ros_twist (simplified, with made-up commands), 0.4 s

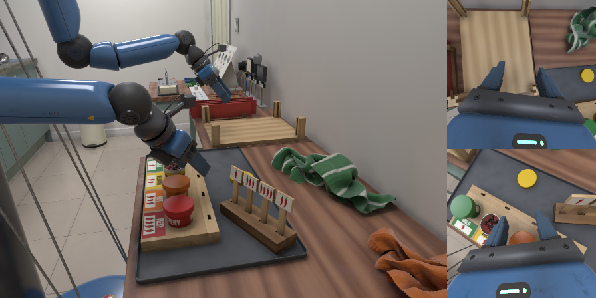R 403 -121 96, 50 39 -77, 62 -79 0, 58. L 567 254 162, 60 -16 -79, -26 -97 0, 67. Base. Camera 345 -754 400, 19 90 -39, 98 -21 -1

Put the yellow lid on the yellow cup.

right_twist: {linear: {x: 0.200, y: 0.103, z: -0.060}, angular: {x: -0.01, y: 0.02, z: -0.11}}
right_gripper: {position: 0.072}
left_twist: {linear: {x: 0.000, y: 0.000, z: 0.000}, angular: {x: 0.00, y: 0.00, z: 0.00}}
left_gripper: {position: 0.067}
cmd_vel: {linear: {x: -0.001, y: 0.000}, angular: {z: 0.000}}
